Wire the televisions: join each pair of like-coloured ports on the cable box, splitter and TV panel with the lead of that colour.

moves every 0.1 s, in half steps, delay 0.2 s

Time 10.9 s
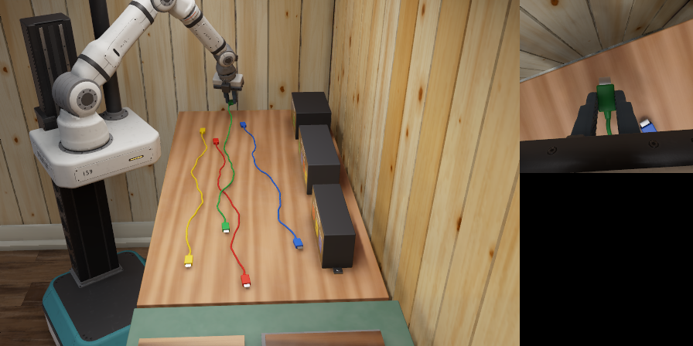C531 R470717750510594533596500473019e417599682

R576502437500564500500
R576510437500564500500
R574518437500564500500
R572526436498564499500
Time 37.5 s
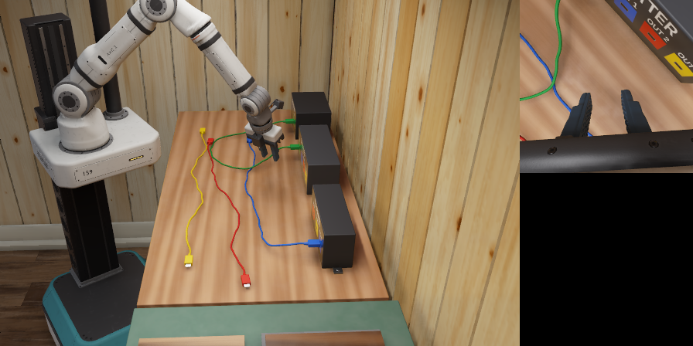C531 R505712628520594528583499444034e431589616

R467502622500464500500
R467502622500464500500
R467502622502464501500
R468504621502464501500
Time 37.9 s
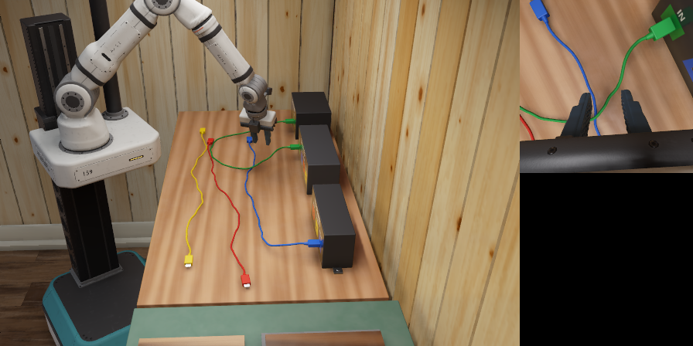C531 R498713655511594532595499468034e431588629

R468510621500466500500
R468518616500470500500
R473532601502478501500
R480542578502486501500
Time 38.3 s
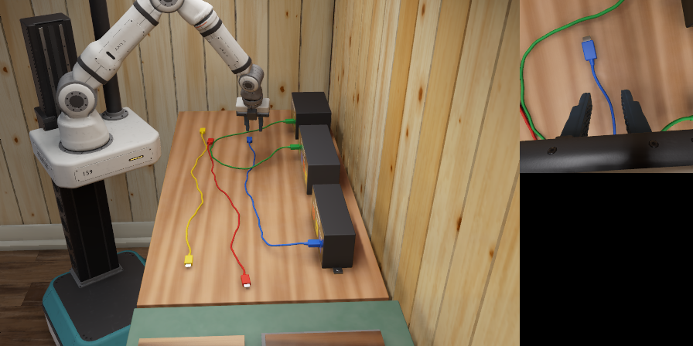C531 R491715682502594533600499495034e430590643

R487538551
R492526527
R496512509
R499504502
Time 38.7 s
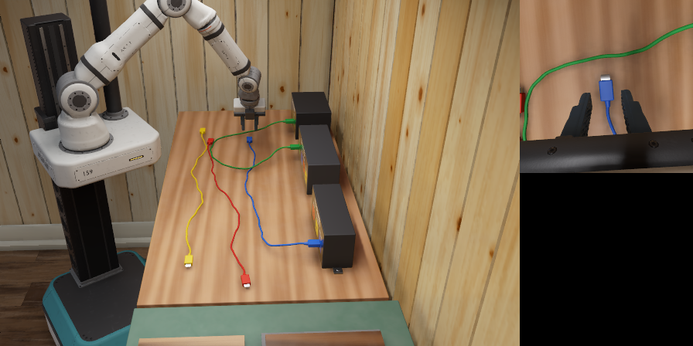C531 R487723697499594534600500503034e433596654

hold
hold
R500510500
R500524500
R502536501500498500500
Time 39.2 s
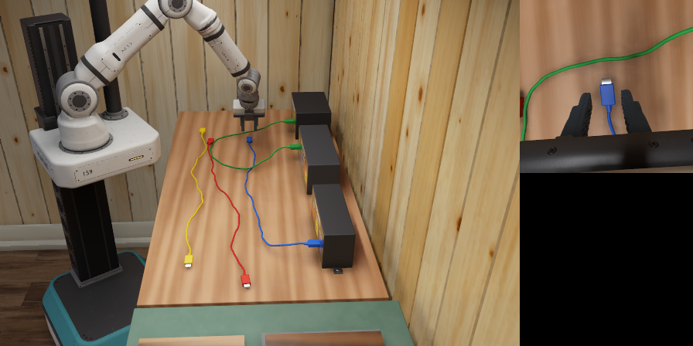C531 R487724698499594534600500503034e433597655

R503540499
R501534498
R498522499
R500510500
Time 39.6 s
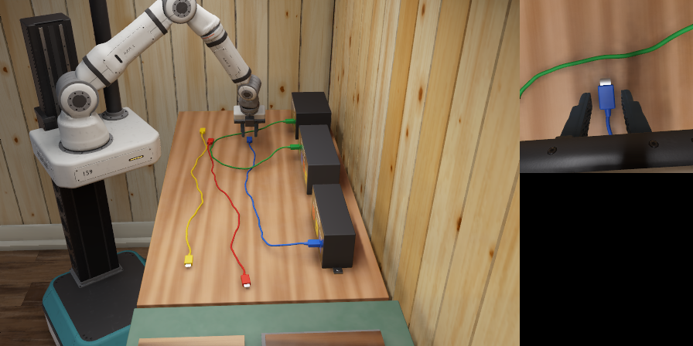C531 R487731698499594534600500504034e436602656

hold
hold
R498500499500500500465
hold
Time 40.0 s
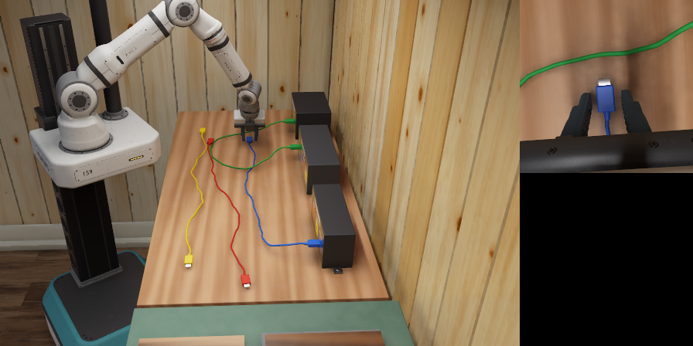C531 R488734698499594534600500504034e438604657

R500500500
hold
hold
hold
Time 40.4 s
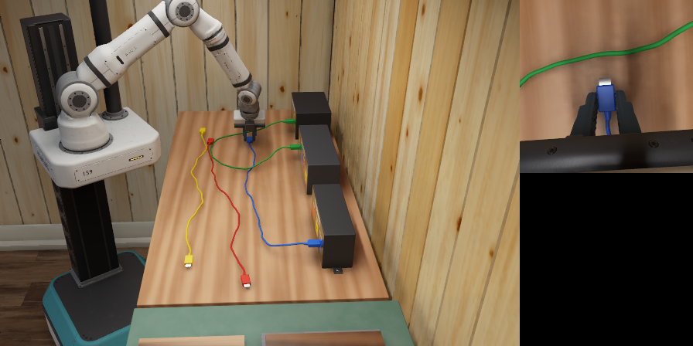C531 R487734698499594534600500504020e438604657

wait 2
R500484500
R501462498500504500500
R505434491500522500500
R512418481500540500500
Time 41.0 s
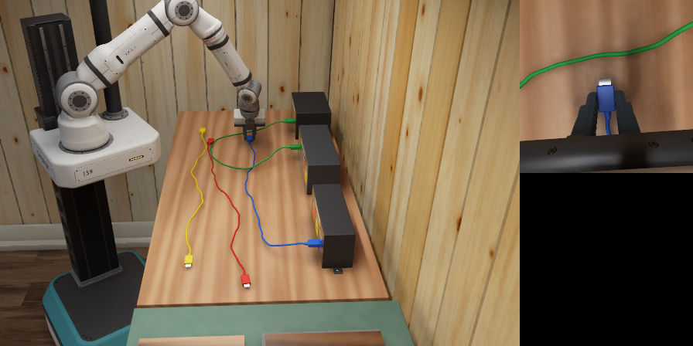C531 R488732698499594534600500504019e437603657

R522422459500554500500
R533438438500562500500
R541464422499566502500
R542484413499564502500
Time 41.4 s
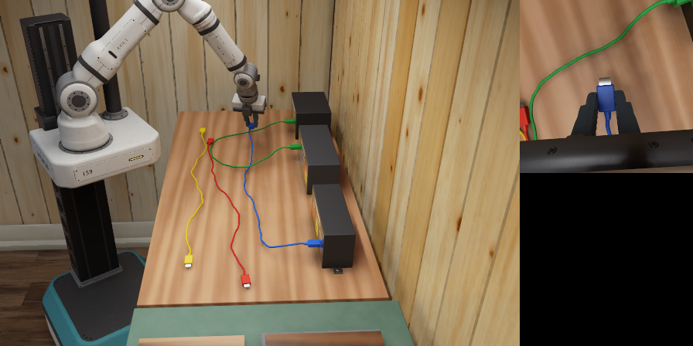C531 R491716691510594533596500471019e429591652

R543500412500564500500
R541510411498566499500
R541516411498566499500
R543522412500564500500
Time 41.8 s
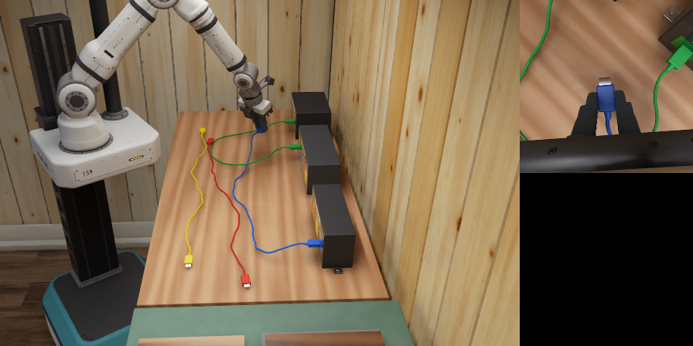C531 R500713672524594525571501429019e428587643

R542530413500564500500
R544534420498564499500
R550534438498554499500
R557528458500540500500
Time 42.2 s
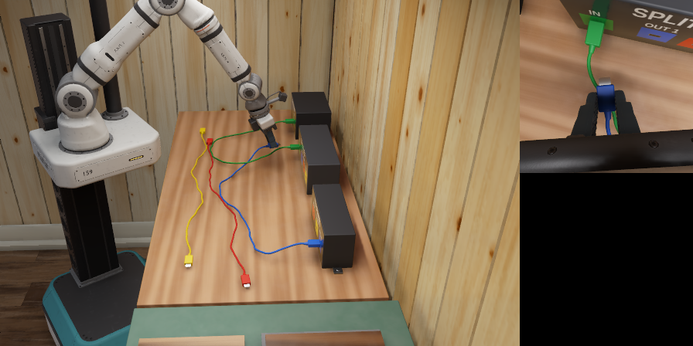C531 R509718652532594511529501404019e432590638

R549518478500524500500
R533510493
R514502501501502498500
hold
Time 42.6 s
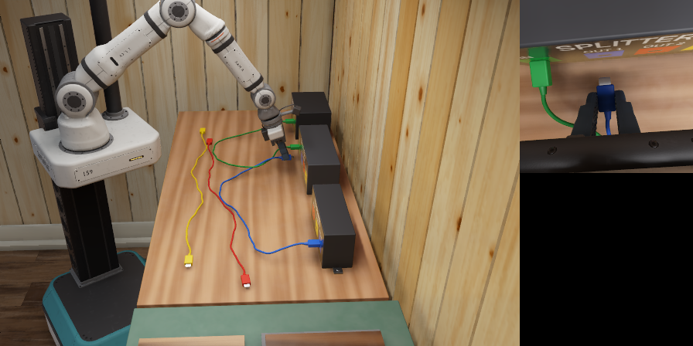C531 R520724645534594502504501400019e439598636

R500500500
hold
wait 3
R511500498
R524500499
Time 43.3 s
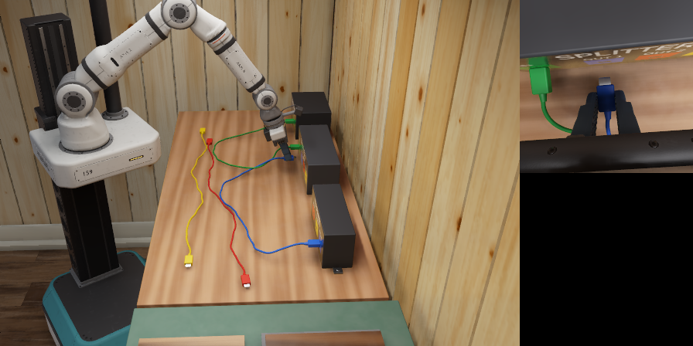C531 R521724645535594502504501400019e440599636

R526500499
R522498500
R519498501
R523498501
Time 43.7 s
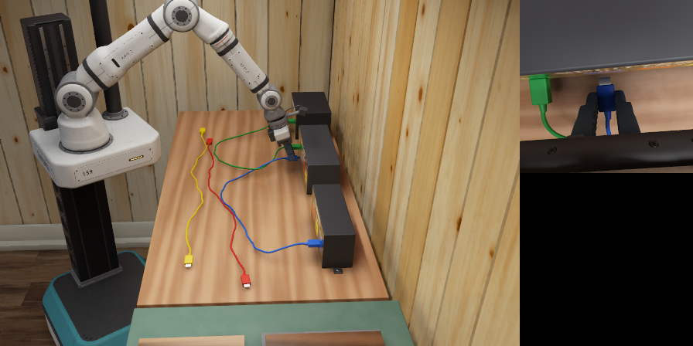C531 R525724644534594502504501400019e442602635

R525498501
R525500501
R525500501
hold
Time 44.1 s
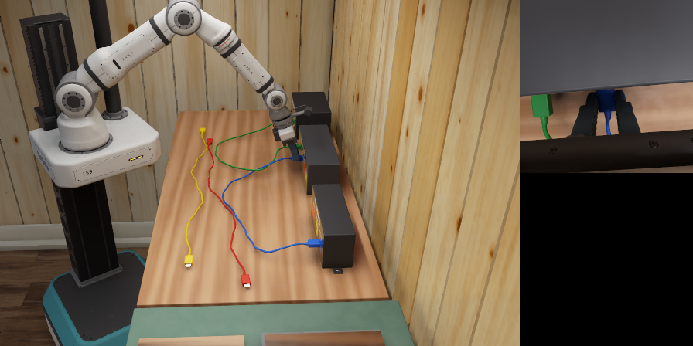C531 R528724644533594502504501400020e443604635

hold
R513498501
R504498500
R502498501
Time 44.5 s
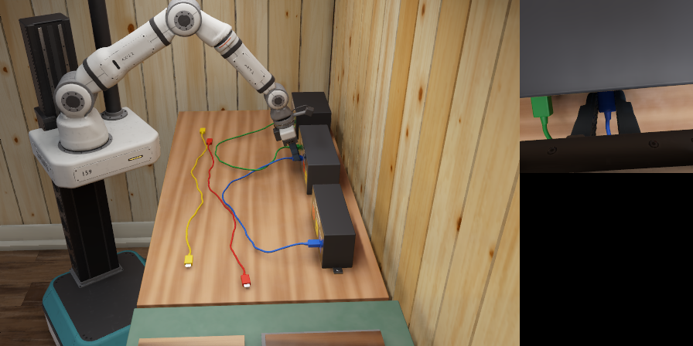C531 R528724644532595502504501400019e444605635

R502498501499502497515
hold
R502498501501500498500
R498500499
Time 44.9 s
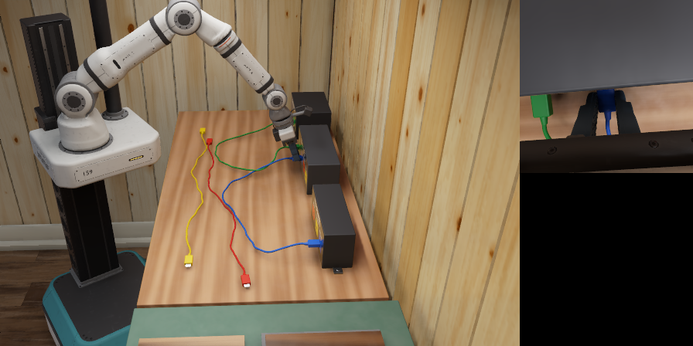C531 R528724644534594502504501400019e443604636

R498498499
R494482500
R487464495500502500500
R477444470500506500500
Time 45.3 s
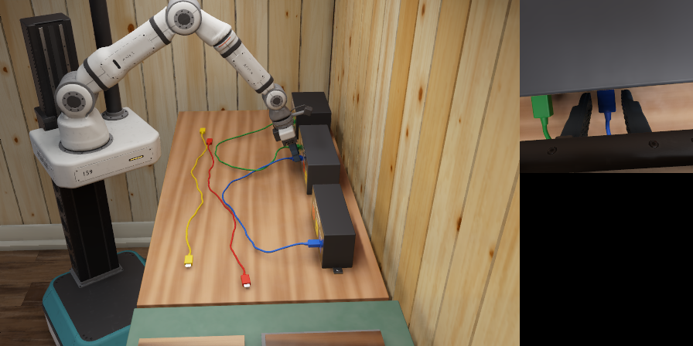C531 R528724644534594502504501400034e443603635

R468438438500514500500
R465454407500524500500
R467480386500534500500
R471498377500538500500
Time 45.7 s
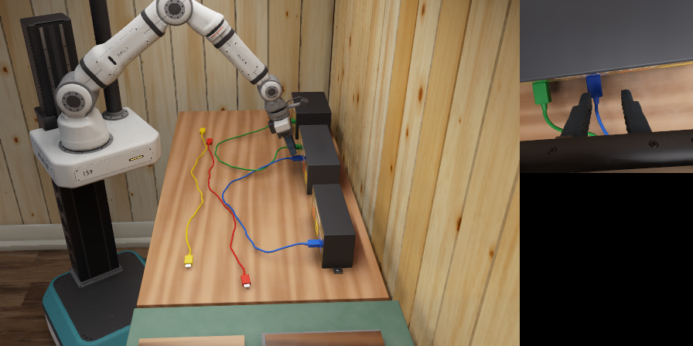C531 R524713638535594500498501400034e436594632

R471502375499540502500
R471502377497540501500
R469504376497540501500
R469504376500538500500
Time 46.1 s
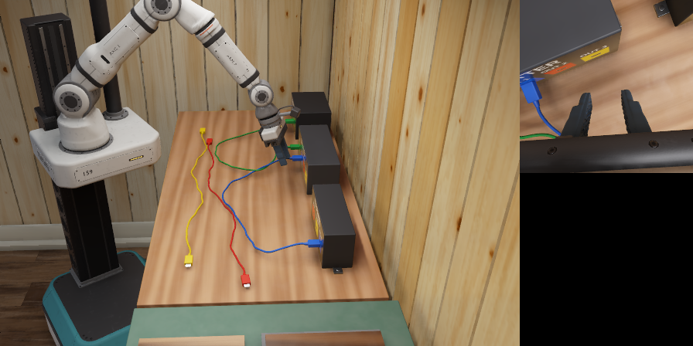C531 R516711612533594491471501404034e432590621

R470502374500538500500
R471502377497540501500
R471502377497540501500
R471502377498540499500
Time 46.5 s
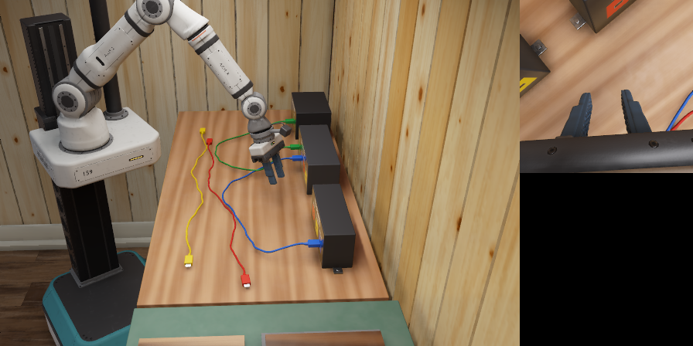C531 R509712584529594482444501417034e430589609

R469502376500540500500
R468502378499538502500
R468504378499538502500
R471504377498540499500
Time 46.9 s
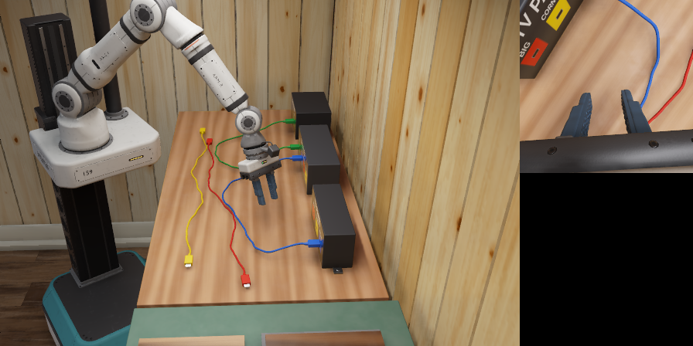C531 R502712557522594474422501437034e429592597

R471504377498540499500
R467510380499538502500
R468520384499534502500
R475532400498526499500
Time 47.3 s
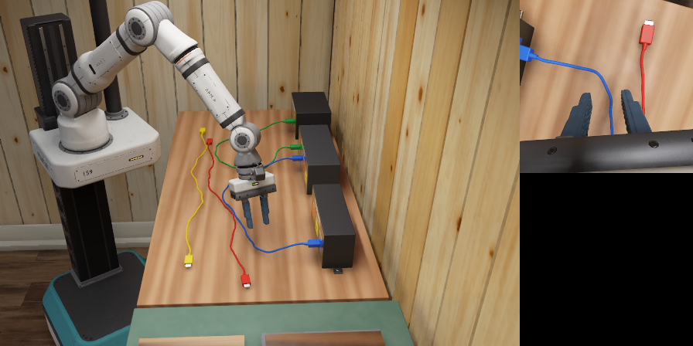C531 R495713530513594468407501463034e428597585

R479540421498516499500
R487536450
R493526474500502500500
R497512490
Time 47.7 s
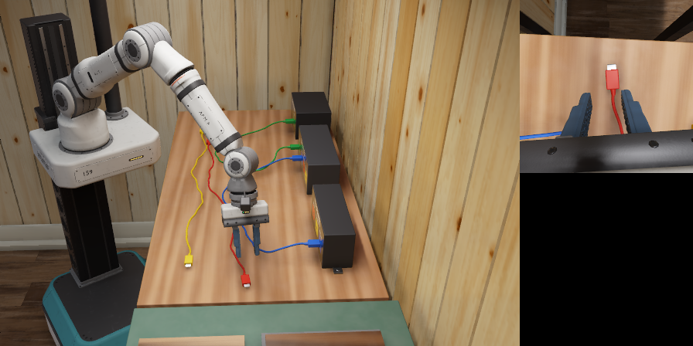C531 R489720508506594467402500483034e428607573

hold
hold
hold
hold
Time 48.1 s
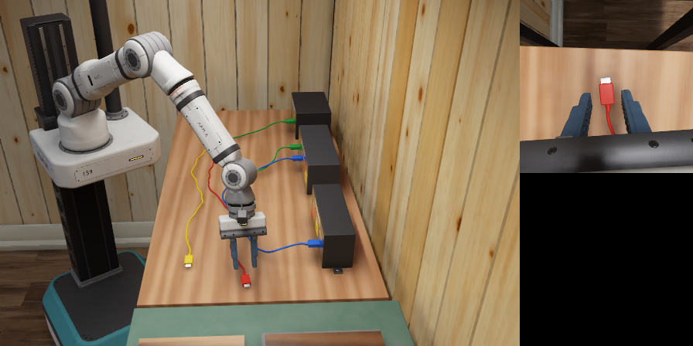C531 R488723505506594467401500484034e428611570

R500510500
R500524500
R501536498
R501540498
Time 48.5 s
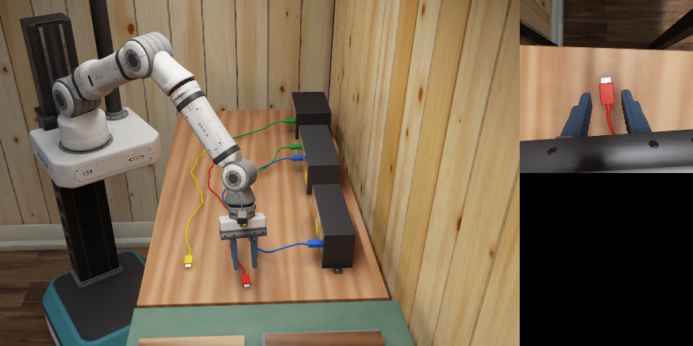C531 R488725505506594467401500484034e428611570

R500534500
R499522502
R499510502
hold
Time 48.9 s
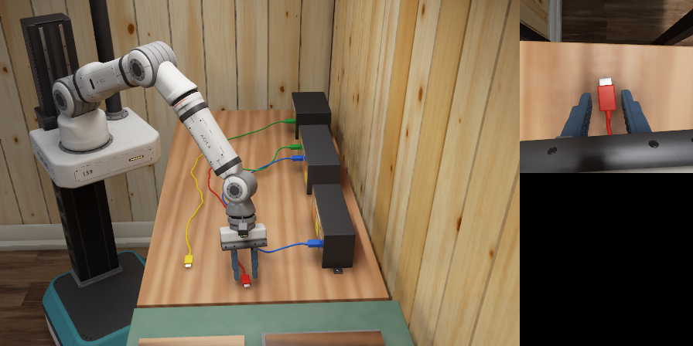C531 R488733504506594467401500484034e430616568

R500500500
R500500500498498499465
hold
R500500500500500500500
hold
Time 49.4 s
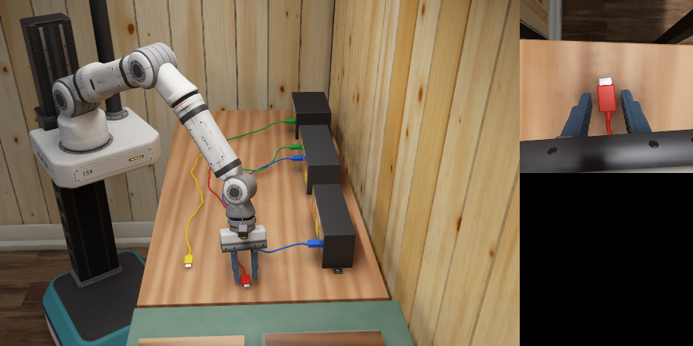C531 R488734504506594466401500483034e431617568

hold
hold
hold
hold
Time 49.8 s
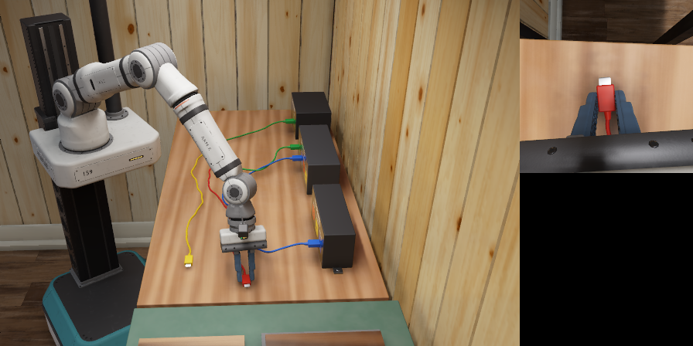C531 R488734504506594466401500483019e431617568

R500480500
R501456503500496500500
R508424518500476500500
R517408539500456500500
R531418568500442500500
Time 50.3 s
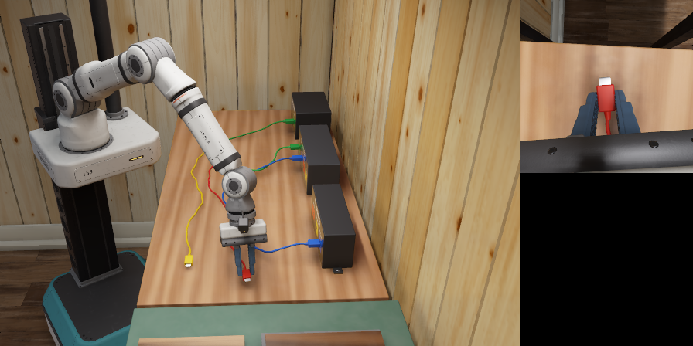C531 R488727505507594466402500479019e429614569

R543444594500434500500
R550474609500430500500
R552496615500430500500
R551510617502430501500
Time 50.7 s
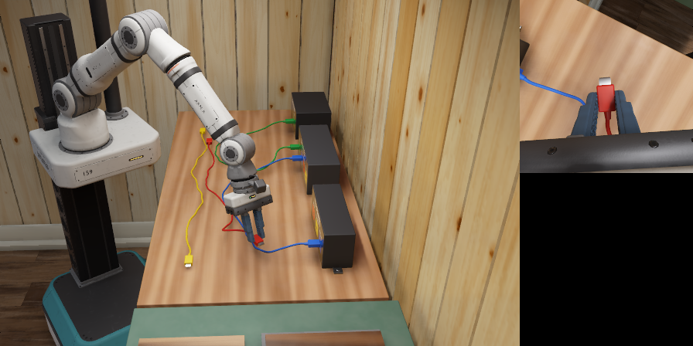C531 R496712522521594472421500439019e425600578

R549518618502430501500
R547530615501430498500
R550540609501430498500
R558542587502440501500
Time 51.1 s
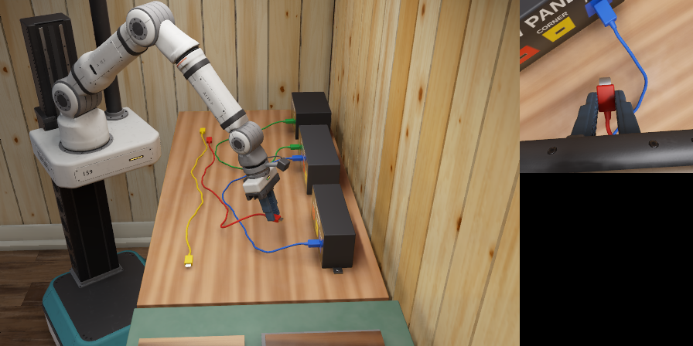C531 R508714547532594487463499407019e428597587

R564536561502456501500
R553526534501474498500
R535512514
R516502502
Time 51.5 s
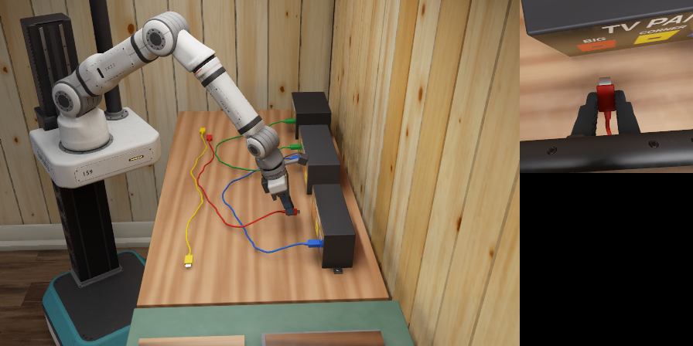C531 R520723564535594500501500400019e437604591

hold
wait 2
R500500500
hold
hold
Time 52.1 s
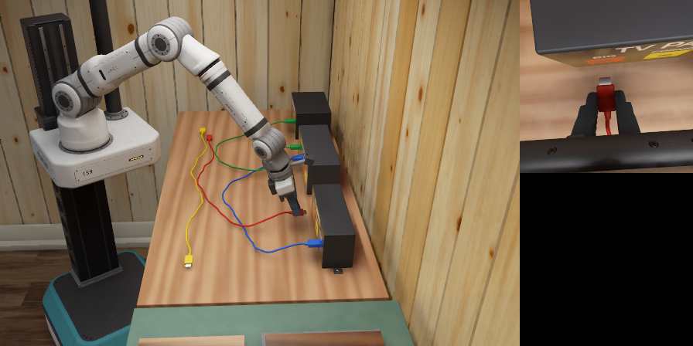C531 R524724565535594501503500400019e439608591

hold
R512500496
R526500495
R527500498
R521500502
R521498502
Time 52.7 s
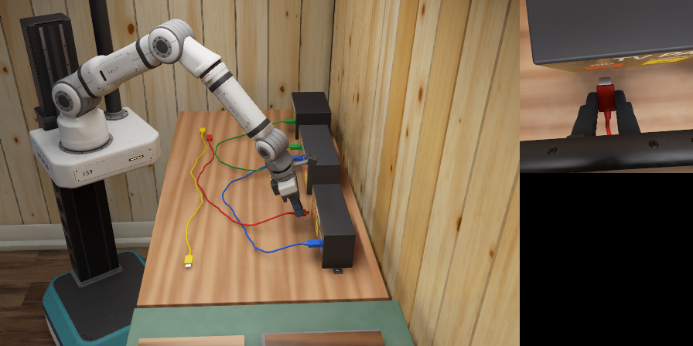C531 R527724564535594501503500400019e440610591

R521500502
R525500501
R525500501
R527500502
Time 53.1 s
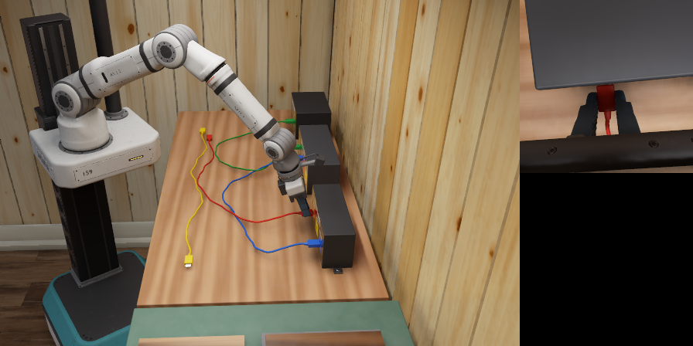C531 R531724564535594501503500400019e442613592

hold
hold
hold
R514500501
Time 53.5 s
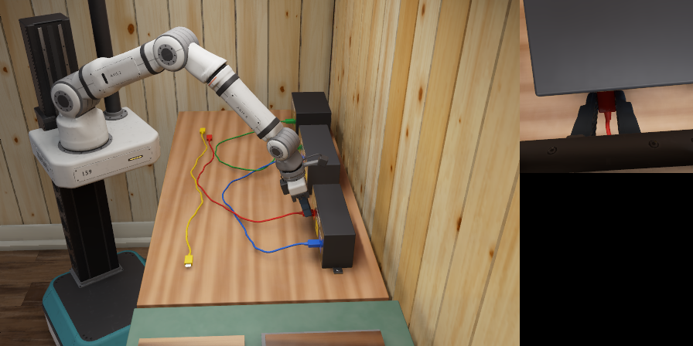C531 R531724564532595501504500400020e443615592

R504500501
R502500501
R502500501501500498515
hold
